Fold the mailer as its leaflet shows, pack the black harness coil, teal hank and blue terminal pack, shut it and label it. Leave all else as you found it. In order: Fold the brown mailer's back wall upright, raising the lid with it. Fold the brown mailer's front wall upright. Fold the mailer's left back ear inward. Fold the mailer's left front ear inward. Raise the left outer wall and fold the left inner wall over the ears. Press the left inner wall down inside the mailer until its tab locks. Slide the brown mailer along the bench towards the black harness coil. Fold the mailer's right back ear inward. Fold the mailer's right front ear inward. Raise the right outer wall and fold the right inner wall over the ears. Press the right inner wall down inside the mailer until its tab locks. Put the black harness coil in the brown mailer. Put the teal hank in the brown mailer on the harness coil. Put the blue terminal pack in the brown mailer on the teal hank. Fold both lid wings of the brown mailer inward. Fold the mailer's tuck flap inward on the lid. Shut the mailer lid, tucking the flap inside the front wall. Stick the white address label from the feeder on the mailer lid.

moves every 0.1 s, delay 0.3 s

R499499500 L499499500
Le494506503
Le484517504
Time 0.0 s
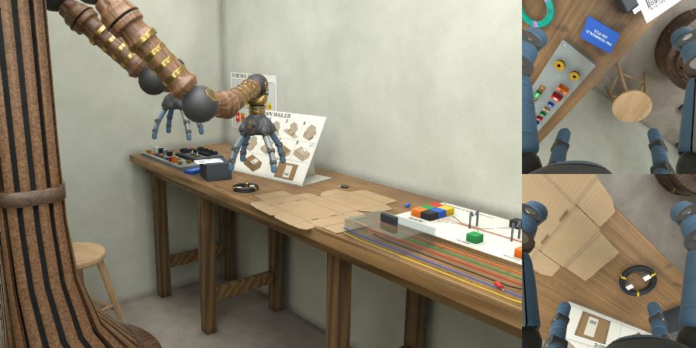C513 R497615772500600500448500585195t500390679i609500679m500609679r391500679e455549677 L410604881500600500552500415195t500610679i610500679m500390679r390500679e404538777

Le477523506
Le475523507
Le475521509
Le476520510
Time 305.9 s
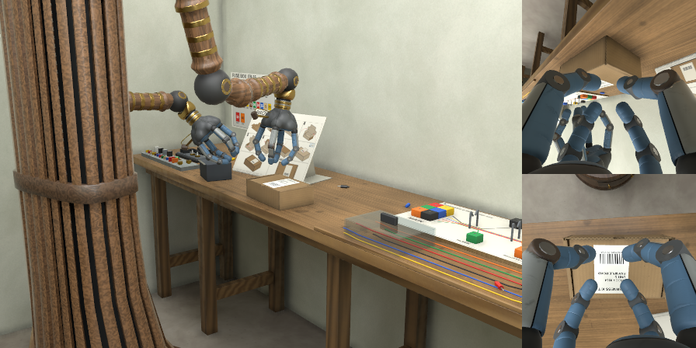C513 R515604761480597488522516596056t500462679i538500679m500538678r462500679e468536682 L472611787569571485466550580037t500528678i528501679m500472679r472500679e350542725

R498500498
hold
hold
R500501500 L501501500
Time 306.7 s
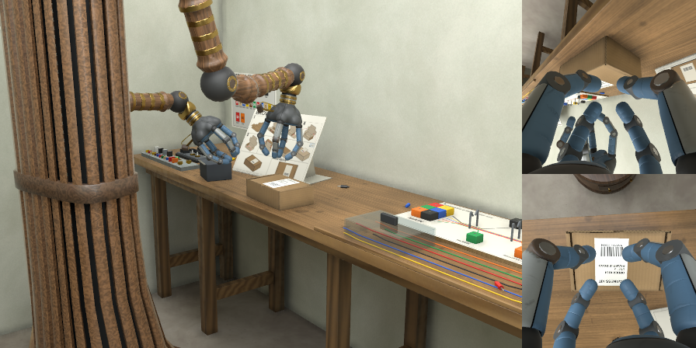C513 R515604760480597487522517596056t500462679i538500679m500538679r462500679e469535683 L472611787569571485466550580037t500528678i528500679m500472679r472500679e350542725

R494497481t500494500i506500500m500506500r494500500 L489496499t500506500i506500500m500494500r494500500
R489494462t500488500i512500500m500512500r489500500 L479493498t500512500i512500500m500488500r488500500
R486493455t500487500i513500500m500513500r487500500 L475491496t500515500i516500500m500485500r485500500
R485493455 L476490497
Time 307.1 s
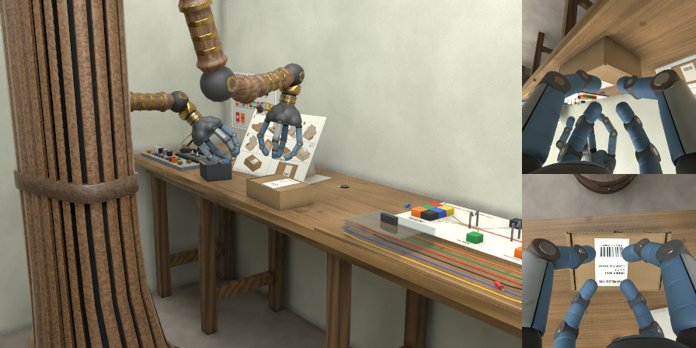C513 R514603757480597487522517596059t500461679i539500679m500539679r461500679e468536681 L470610787569571485466550580040t500530678i529500679m500470679r471500679e349542725

R486493456 L476491499
R488494460m500502500 L479492499
R492497474 L487495499
R497499489 L495498500
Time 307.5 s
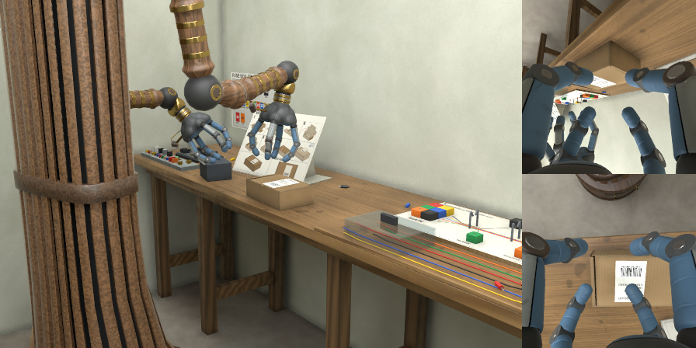C513 R508600738480597488522516596084t500448679i551500679m500551679r448500679e457541665 L459606786569571485466550580068t500544678i544500679m500456679r456500679e343541719

R499500497 L498500500
R499499498 L498500500
R498499496 L498499499
R498499495 L497498498
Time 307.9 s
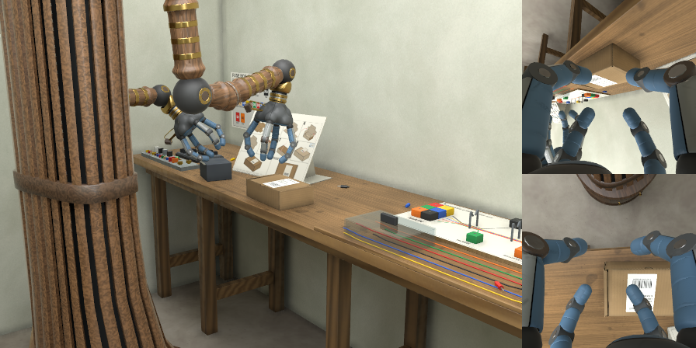C513 R506599731480597488522517596085t500448679i552500679m500552679r448500679e453541660 L456605786569571485466550580069t500545678i545500679m500456679r456500679e341541718

R498499496
R498499496 L498499499
R499499496 L498499500
R499499497 L498499500
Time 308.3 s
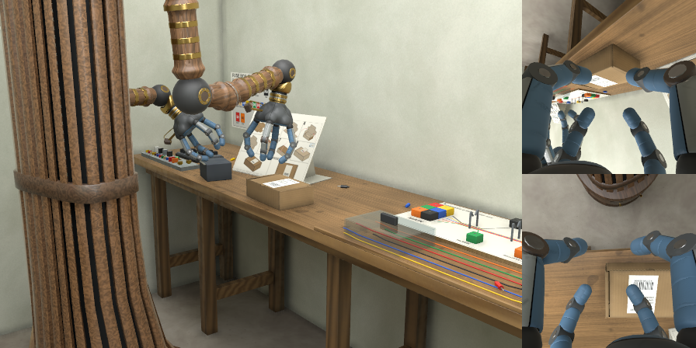C513 R505599730480597487522517596085t500448679i552500679m500552679r448500679e452541659 L455605786569571485466550580069t500545678i545500679m500456679r456500679e340541717

R498500497 L498499499
R498500496 L498499499
R498499496 L498499499
R498499496 L498498499
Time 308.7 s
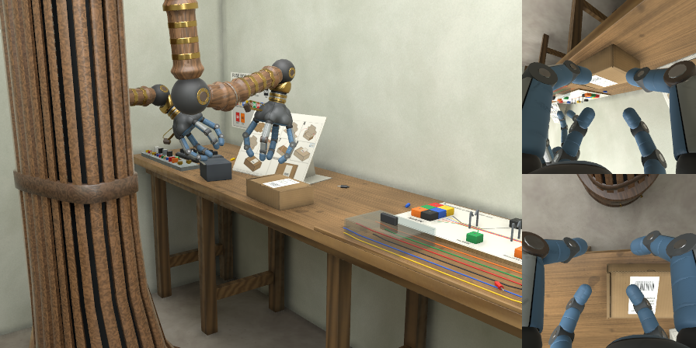C513 R505599729480597487522517596085t500448679i552500679m500552679r448500679e451541659 L454604786569571485466550580069t500545678i545500679m500456679r456500679e340541717

R498500496 L498498499
R497500496e503501496 L498499499
R496499496e504501494 L497500499
R496499496e505500493 L497499499
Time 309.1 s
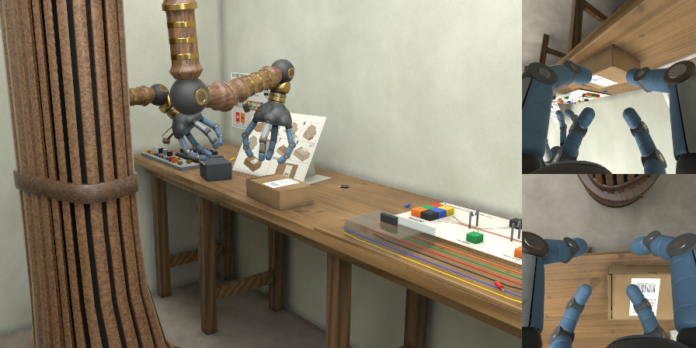C513 R504599727480597487522517596085t500448679i552500679m500552679r448500679e450541657 L454604786569571485466550580069t500545678i545500679m500456679r456500679e340541717

R498498495e505499493
R499498495e506499493 L498499499
R501498495e507500494 L498499499
R501498496e506500495 L498499499
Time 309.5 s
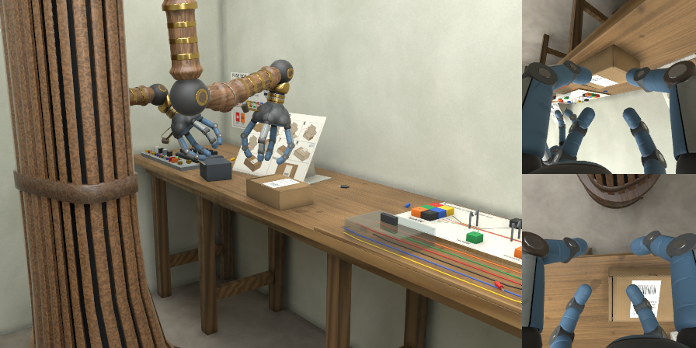C513 R503599726479597487522517596085t500448679i552500679m500552679r448500679e451542655 L453604786569571485466550580069t500545678i545500679m500456679r456500679e339541716

R500498496e505500496 L497499499
R498499496e503500496
R498499496e502500496 L498499500
R498499496e502499497 L497498500
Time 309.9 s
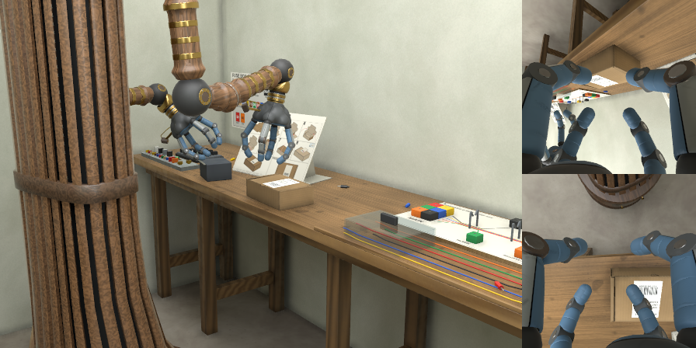C513 R503598724479597487522517596085t500448679i552500679m500552679r448500679e454542652 L452604786569571485466550580069t500545678i545500679m500456679r456500679e339541716

R498499497e503499497
R499499497e503500497 L498499499
R497497489e505499487 L493498498
R492495472e507497465 L484494498
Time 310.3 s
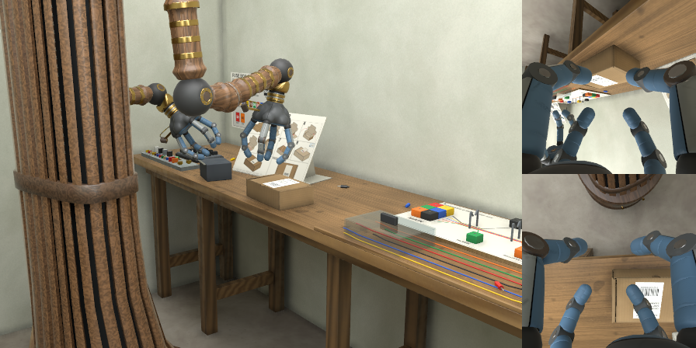C513 R503598723480597487522517596085t500448679i552500679m500552679r448500679e455541649 L451603786569571485466550580069t500545678i545500679m500456679r456500679e339541716

R490495467e506495461 L483493498
R494497480e502497480 L490495498
Re500500498
R499500501
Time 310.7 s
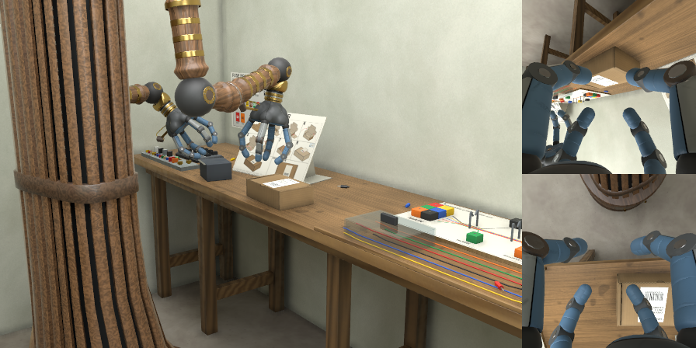C513 R500597714480597487522517596085t500448679i552500679m500552679r448500679e457540636 L446601786569571485466550580069t500545678i545500679m500456679r456500679e336540713

hold
hold
hold
R498498498 L498498497
